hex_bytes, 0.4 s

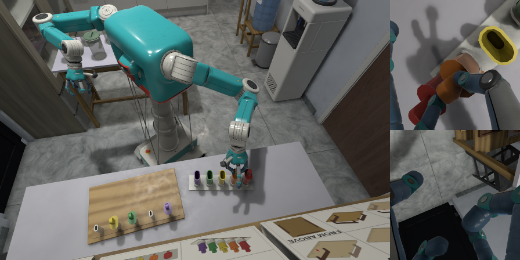R -575 738 737, -17 90 -39, -68 -39 -61, 57, tips 0 -50 123, 19 0 91, 0 20 123, -19 0 91. L 175 827 360, 5 93 -36, -100 6 -1, 5, tips 0 6 121, 75 0 122, 0 -12 122, -75 0 122. Base. Camera 1732, 0 82 57, 100 0 0

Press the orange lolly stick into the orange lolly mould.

8008008008008008008CC8008008008008008008008008008008008007E180484E800800800FFF800800800800800800800800800800800800800800800
